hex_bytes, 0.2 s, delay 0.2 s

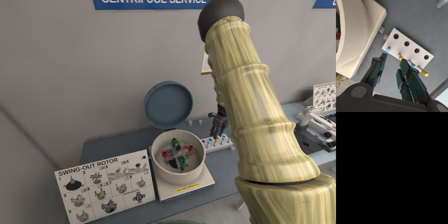R 320 671 618, -2 100 0, 85 2 53, 36. Base. Camera 855, 0 62 79, 100 0 0

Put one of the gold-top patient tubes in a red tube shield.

8028498A57F97FF802AEA800800800
